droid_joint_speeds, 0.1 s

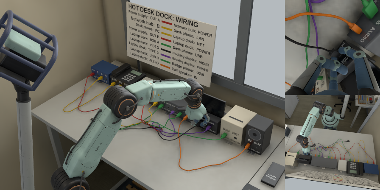R joints 17 26 71 11 57 -21, 624 -155 41, 24 3 -97, 97 0 24, 32, tips 0 28 103, 18 17 147, -13 13 146. Torso joints 41. Base. Camera -504 -883 1179, 59 56 -58, 65 -76 -7

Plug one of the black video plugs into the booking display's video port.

[-0.02, 0.02, -0.04, -0.05, 0.01, 0.18, 0.89, 0.000, 0.000, 0.000, 0.000, 0.000, 0.000, 0.000, 0.000, 0.000, 0.000, 0.000, 0.000, 0.00]
